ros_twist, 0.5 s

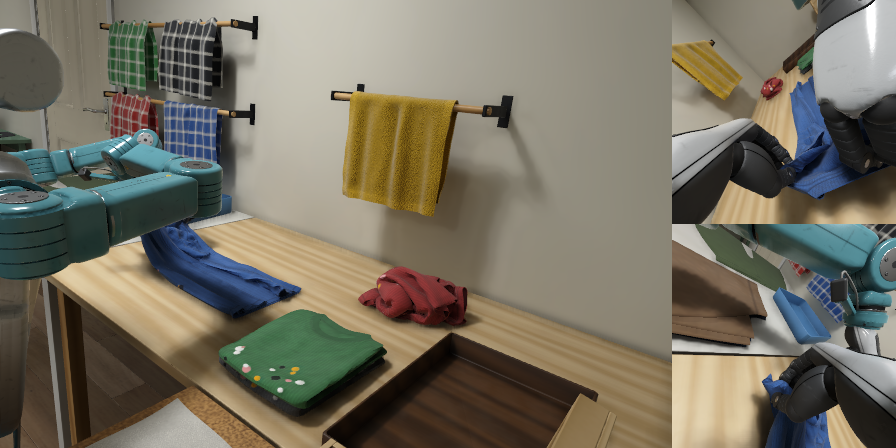R 518 179 87, 0 0 -100, 76 65 0, 2, tips 16 42 122, 20 59 124, 4 60 124. L 645 167 88, 3 -9 -100, -32 94 -10, 0, tips 16 -43 121, 20 -57 125, 4 -56 123. Base. Camera -78 -877 462, 77 57 -28, 61 -79 8

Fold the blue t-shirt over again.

right_twist: {linear: {x: -0.004, y: -0.034, z: 0.072}, angular: {x: 0.00, y: 0.00, z: 0.00}}
right_gripper: {position: 0.000}
right_thumb: {thumb_x: 0.000, thumb_y: 0.000, thumb_z: 0.000}
right_index: {index_x: 0.000, index_y: 0.000, index_z: 0.000}
right_middle: {middle_x: 0.000, middle_y: 0.000, middle_z: 0.000}
left_twist: {linear: {x: 0.003, y: -0.036, z: 0.070}, angular: {x: -0.01, y: -0.01, z: 0.00}}
left_gripper: {position: 0.000}
left_thumb: {thumb_x: 0.000, thumb_y: -0.003, thumb_z: -0.001}
left_index: {index_x: 0.001, index_y: 0.003, index_z: -0.001}
left_middle: {middle_x: -0.001, middle_y: 0.005, middle_z: 0.000}
cmd_vel: {linear: {x: 0.000, y: 0.000}, angular: {z: 0.000}}
